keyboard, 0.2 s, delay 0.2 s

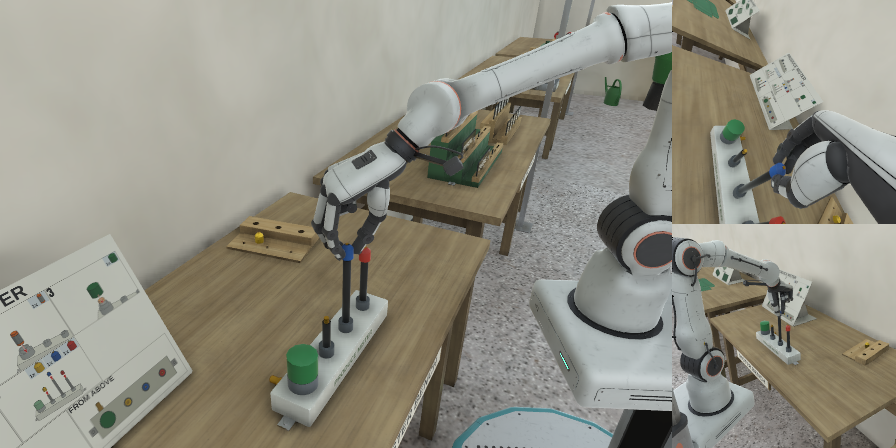R 26 459 763, -10 99 6, -96 -8 -27, 12, tips 21 48 176, 34 84 177, 8 80 177, -14 61 80, -31 59 73. Base. Camera 697, 0 48 88, 100 -1 0

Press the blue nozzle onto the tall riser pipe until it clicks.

> f5 s1 x12 thumb 0 1 -1 index 0 1 2 middle 0 -1 0
